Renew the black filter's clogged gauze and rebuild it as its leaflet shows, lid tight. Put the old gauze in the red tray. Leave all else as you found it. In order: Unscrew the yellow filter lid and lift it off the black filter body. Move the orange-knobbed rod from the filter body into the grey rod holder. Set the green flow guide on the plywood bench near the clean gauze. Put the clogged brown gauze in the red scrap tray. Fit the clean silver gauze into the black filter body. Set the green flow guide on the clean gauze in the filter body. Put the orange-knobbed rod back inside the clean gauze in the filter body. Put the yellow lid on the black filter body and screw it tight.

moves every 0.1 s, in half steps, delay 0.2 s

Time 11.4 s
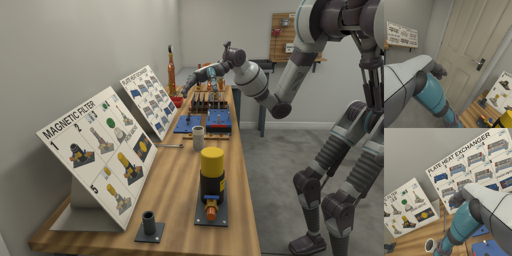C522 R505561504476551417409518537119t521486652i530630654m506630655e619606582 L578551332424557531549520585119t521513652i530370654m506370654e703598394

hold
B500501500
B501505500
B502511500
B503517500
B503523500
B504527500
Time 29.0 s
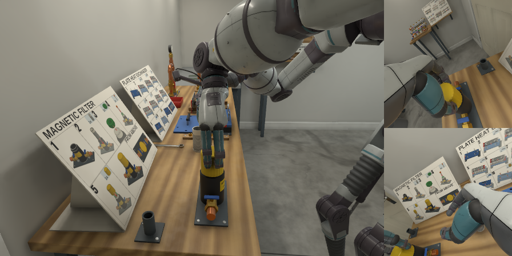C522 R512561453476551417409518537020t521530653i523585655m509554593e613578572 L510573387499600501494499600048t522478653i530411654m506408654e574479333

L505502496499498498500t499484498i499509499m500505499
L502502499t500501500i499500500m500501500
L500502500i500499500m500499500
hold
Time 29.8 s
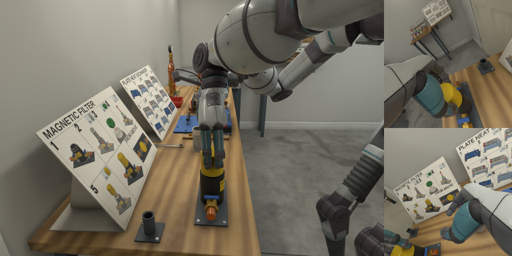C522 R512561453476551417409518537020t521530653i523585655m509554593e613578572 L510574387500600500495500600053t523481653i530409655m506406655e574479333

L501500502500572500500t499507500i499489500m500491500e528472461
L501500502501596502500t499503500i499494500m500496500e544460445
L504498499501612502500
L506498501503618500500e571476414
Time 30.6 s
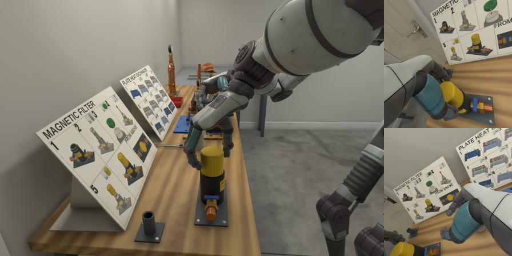C522 R512561453476551417409518537020t521530653i523585655m509554593e613578572 L511574388501600499596499528070t522487653i529397655m506397655e594469309

L502498499503584500500e538476471
Re503494500 L500500497503568500500e521468492
L499496498503548500500
L502504499504536499500e499460516
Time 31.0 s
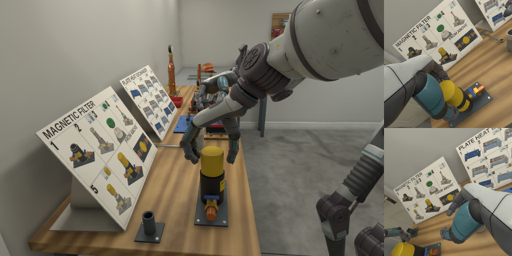C522 R512561453476551417409518537020t521530653i523585655m509554593e613578572 L512574388500600498596499472070t522487653i529397655m506397655e601466303

L499498498503532500500
L499498498502532499500e488448534
L499498498502532499500e493476518
L497498500500532500500e504528485
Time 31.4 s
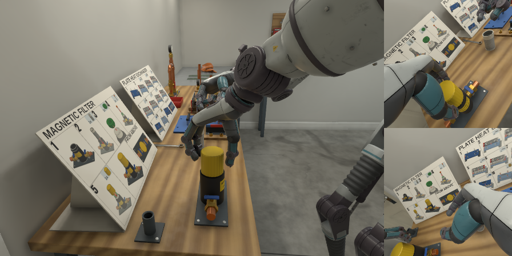C522 R512561453476551417409518537020t521530653i523585655m509554593e613578572 L512574388500600500585500447070t522487653i529397655m506397655e601458306

L500502500500534500500e517586450
Re500498500 L500502497500542500500e523624438
L502502493502546499500e522628449
Re500504500 L502500496502548499500
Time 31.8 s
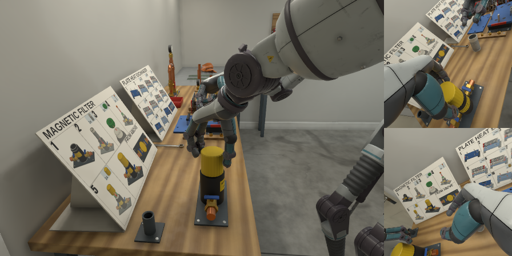C522 R512561453476551417409518537020t521530653i523585655m509554593e613578572 L512574388500600499566500425070t522487653i529397655m506397655e603468301

L500498500500550500500
L503506500500558500500
L499498498500570500500e472558519
L500502497500582500500
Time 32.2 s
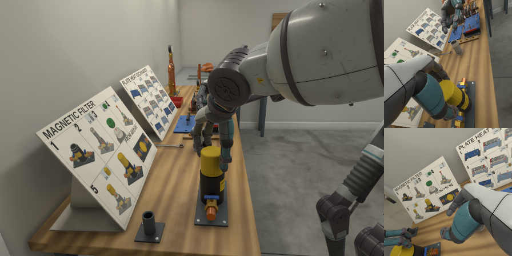C522 R512561453476551417409518537020t521530653i523585655m509554593e613578572 L512574387500600500540500408070t522487653i529397655m506397655e604483297

L499502498500596500500e436540555
L499504498499608498500
L496500501499616498500e413514590
L497502500496618498500
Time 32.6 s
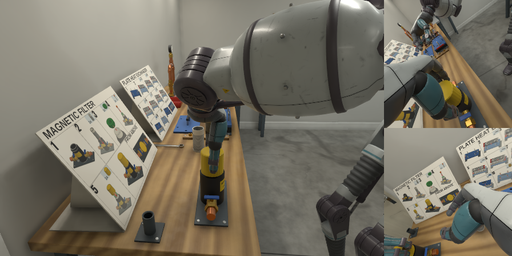C522 R512561453476551417409518537020t521530653i523585655m509554593e613578572 L512573386499600501479501402070t522487653i529397655m506397655e597495303

L497500500494620499500e420484603
L497502500494618499500e429474598
L496498501494600499500
L497502500494578499500e466484555
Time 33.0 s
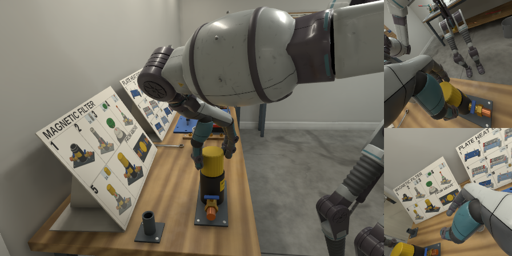C522 R512561453476551417409518537020t521530653i523585655m509554593e613578572 L512574386499600502413501450070t522487653i529397655m506397655e581497320

L496498498496548501500
hold
hold
hold
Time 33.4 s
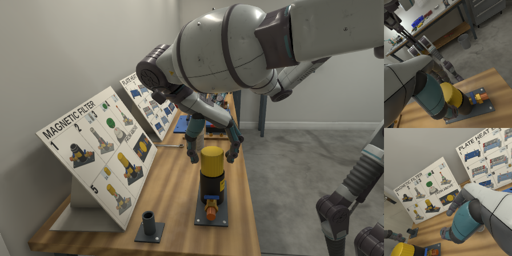C522 R512561453476551417409518537020t521530653i523585655m509554593e612578572 L511573386500600502400500496070t522487653i529397655m506397655e573493332

hold
L500500500
Lt500498500i500503500m500503500
Lt500494500i500506500m500506500
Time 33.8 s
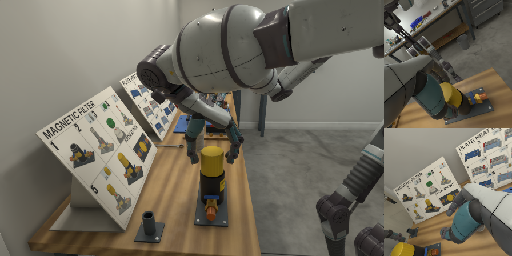C522 R512561453476551417409518537020t521530653i523585655m509554593e612578572 L511574386500600500400500496070t522487653i529397655m506397655e573493332

Lt500491500i500509500m500509500
Lt500490500i500505500m500505500
Lt500497500i500505500m500505500
Lm500502500
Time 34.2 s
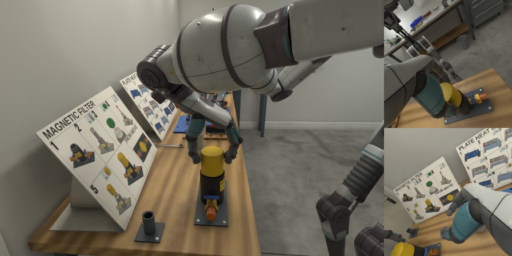C522 R512561453476551417409518537020t521530653i523585655m509554593e612578572 L511574386500600500400500496056t522480654i529404655m506404655e573493332

Lt501484497i500511498m500506498
Lt502470493i500519496m500511497
L500500500500492500500t502468492i500520495m500511497
L501498502500468500500m500513497e509500486
L503498500500440500500t501474494i500517496m500512497
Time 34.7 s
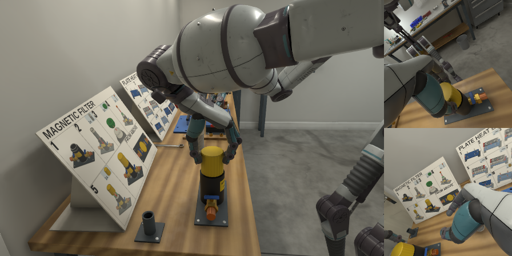C522 R512561453476551417409518537020t521530653i523585655m509554593e612578572 L511574386500600500400500494049t522477653i530409654m506406654e573493332

L503498500500414500500t501477495i500515497m500511498e535510444
L501500502500396500500t501480496i499513498m500510498e549508426
L501500502501388502500t501483497i499512498m500508498
L498498501501388502500t501485497i499511498e573496410
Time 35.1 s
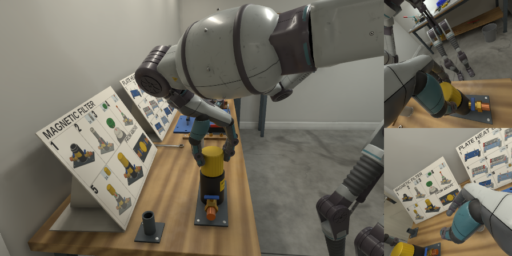C522 R512561453476551417409518537020t521530653i523585655m509554593e613578572 L512574386500600499413500451049t522476653i530409654m506406654e577494326

L497500500503388500500t500487498i500510499e577488412
L496500501501390502500t500488498
L494500499502396503500m500508499e573468430
L493500498501402504500t498488498i499511498
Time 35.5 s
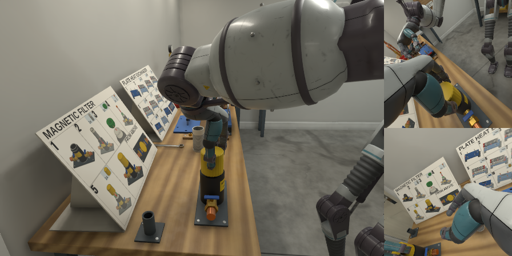C522 R513561453476551417409518537020t521530653i523585655m509554593e613578572 L513574387501600499474499403050t523476653i530408655m506405654e590493309

L495500496501416504500e548440464
L494500495500430503500e531430484
L494500495500438503500t497488498i499510498e516418501
L492500493500444503500e502402519
